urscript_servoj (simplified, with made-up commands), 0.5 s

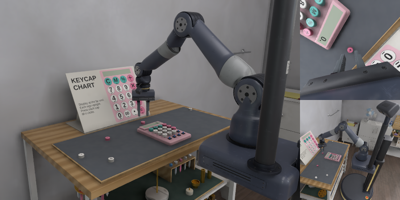R joints -1 58 64 0 58 -141, 623 7 62, 0 0 -100, 62 79 0, 30. Torso joints 520. Base. Camera -334 840 474, 71 -65 -26, -67 -74 1
servoj([-0.0109, 1.0208, 1.1120, 0.0010, 1.0122, -2.4632])
rq_move(185)
set_torso([0.520])
set_base([0.000, 0.000, 0.0000])

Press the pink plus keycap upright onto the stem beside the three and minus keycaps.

servoj([-0.0105, 1.0247, 1.1078, 0.0025, 1.0069, -2.4785])
